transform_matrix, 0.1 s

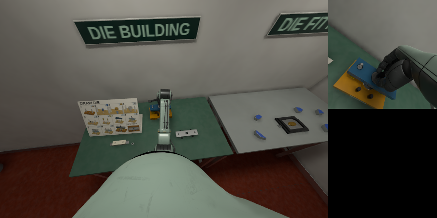R 711 -40 135, 0 0 -100, 100 3 0, 14, tips 20 38 149, 32 71 151, 8 69 150, -14 52 67. Base. Head -6 52. Camera 105 -8 846, 61 -6 -79, -10 -99 0
matrix: -0.035 0.999 -0.001 0.711 0.999 0.035 -0.003 -0.040 -0.003 -0.001 -1.000 0.135; gripper: 0.014; thumb: 0.020 0.038 0.149; index: 0.032 0.071 0.151; middle: 0.008 0.069 0.150; ring: -0.014 0.052 0.067
base: 0.000 0.000 0.000
head: -0.101 0.909

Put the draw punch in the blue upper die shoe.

matrix: -0.032 0.999 -0.001 0.711 0.999 0.032 -0.003 -0.040 -0.003 -0.001 -1.000 0.136; gripper: 0.019; thumb: 0.020 0.036 0.149; index: 0.032 0.074 0.151; middle: 0.008 0.073 0.150; ring: -0.014 0.051 0.067
